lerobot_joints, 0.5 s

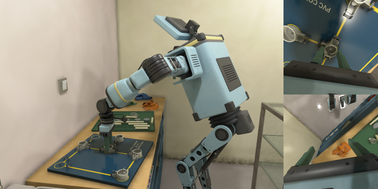R joints 106 45 -60 140 102 -110 96, 318 -181 1006, 0 0 -100, 0 100 0, 110. L joints 95 108 -104 99 -89 55 -158, 228 654 772, -1 1 -100, -54 84 1, 42. Torso joints 405. Base. Camera -497 1261 1249, 62 -75 -23, -77 -64 -2
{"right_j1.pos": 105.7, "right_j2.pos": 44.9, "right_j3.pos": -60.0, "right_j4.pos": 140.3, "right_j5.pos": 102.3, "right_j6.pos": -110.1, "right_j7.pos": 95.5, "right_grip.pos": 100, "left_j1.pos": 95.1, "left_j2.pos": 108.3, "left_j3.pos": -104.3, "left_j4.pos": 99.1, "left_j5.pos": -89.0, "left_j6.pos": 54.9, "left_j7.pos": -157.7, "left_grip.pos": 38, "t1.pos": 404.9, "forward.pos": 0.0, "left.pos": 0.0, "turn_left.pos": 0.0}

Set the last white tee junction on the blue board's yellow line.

{"right_j1.pos": 105.7, "right_j2.pos": 44.9, "right_j3.pos": -60.0, "right_j4.pos": 140.2, "right_j5.pos": 102.3, "right_j6.pos": -110.1, "right_j7.pos": 95.5, "right_grip.pos": 100, "left_j1.pos": 95.1, "left_j2.pos": 108.2, "left_j3.pos": -104.4, "left_j4.pos": 98.9, "left_j5.pos": -88.4, "left_j6.pos": 55.0, "left_j7.pos": -158.1, "left_grip.pos": 47, "t1.pos": 404.9, "forward.pos": -0.1, "left.pos": -0.1, "turn_left.pos": 0.0}
